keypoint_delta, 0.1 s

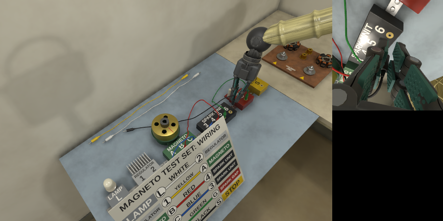R 240 722 591, -23 92 -32, 83 1 -56, 11. Camera 1626, -5 81 59, 100 7 0

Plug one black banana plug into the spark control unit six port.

R500518501510499493492499505
